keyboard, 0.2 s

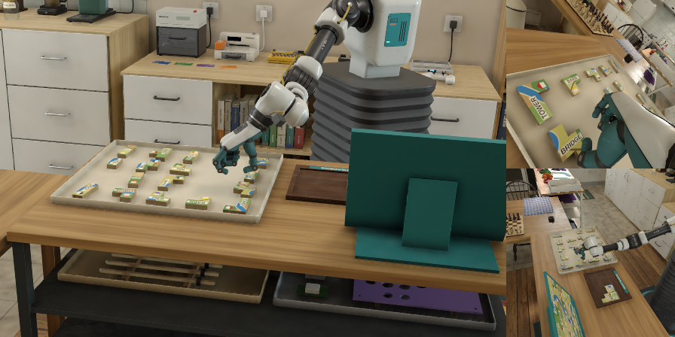R -25 655 1701, 0 100 0, -97 0 -22, 23, tips 17 21 106, 17 74 108, 6 44 74, -10 40 66, -21 39 59. Base. Camera 708, 1 35 94, 100 -3 0

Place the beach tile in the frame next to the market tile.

B 9 33 -6.8
